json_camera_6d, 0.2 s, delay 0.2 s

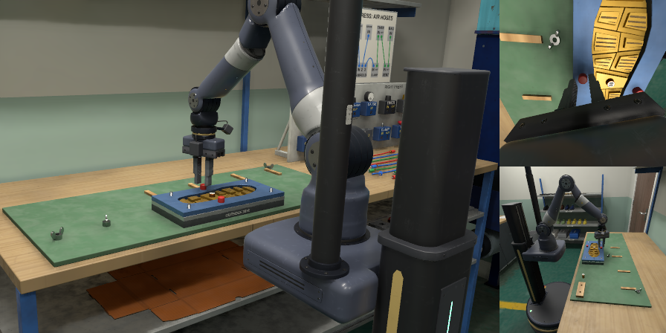R -130 38 1396, -4 97 24, 86 16 -49, 24. Base. Camera 457, 4 -97 -24
{"arm": {"position": [-0.130, 0.038, 1.396], "rotation": [0.508, -0.187, 0.841, 0.860, 0.155, -0.486], "gripper": 0.024}, "base": [0.000, 0.000, 0.000]}

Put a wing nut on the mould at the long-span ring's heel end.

{"arm": {"position": [-0.172, 0.037, 1.352], "rotation": [0.489, -0.192, 0.851, 0.872, 0.150, -0.467], "gripper": 0.029}, "base": [0.000, 0.000, 0.000]}
